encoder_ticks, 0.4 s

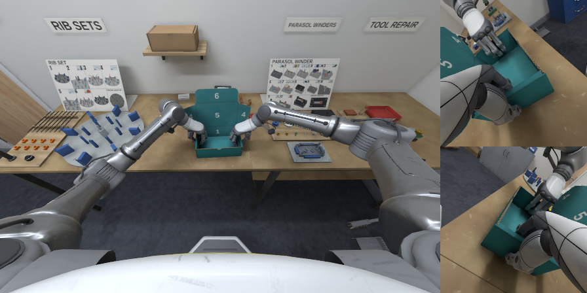R joints 58 46 -68 93 100 -51 -47, 622 -100 26, 0 6 -100, -3 100 6, 8, tips 17 40 133, 25 63 134, 6 65 133, -11 66 131. L joints 39 31 -34 95 68 -81 -37, 629 121 27, -1 8 -100, -11 99 8, 4, tips 17 -42 133, 25 -61 134, 6 -63 133, -11 -64 130. Torso joints 696. Base. Head 0 52. Camera 129 0 623, 62 0 -78, 0 -100 0
2711,2575,1280,3111,3189,1468,1518,8,17,40,133,25,63,134,6,65,133,-11,66,131,2494,2396,1661,3131,2823,1121,1631,4,17,-42,133,25,-61,134,6,-63,133,-11,-64,130,696,0,0,2048,2048,2635

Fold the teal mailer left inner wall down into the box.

2625,2572,1395,3055,3337,1461,1334,0,18,72,118,23,50,129,6,58,131,-11,64,130,2492,2394,1657,3125,2820,1123,1628,0,21,-73,117,22,-46,128,6,-58,131,-11,-62,130,695,0,0,2048,2049,2635
